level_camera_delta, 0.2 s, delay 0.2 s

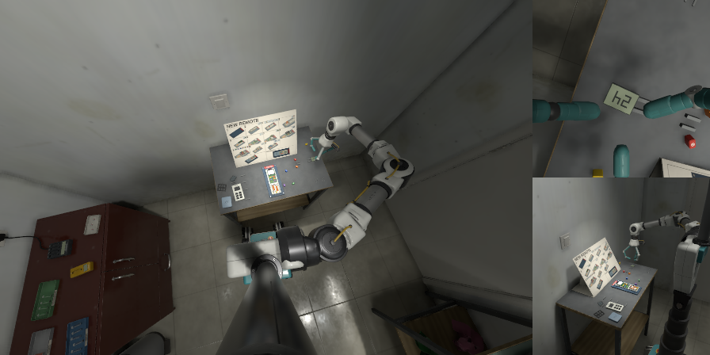R 318 1030 546, -12 99 -8, -98 -13 -12, 44, tips 0 -28 167, 25 15 167, -24 14 168. Base. Camera 1074, 0 93 36, 100 1 0

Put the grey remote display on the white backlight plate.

R504555498503492502501t500500500i500499500m499500500 B500500500
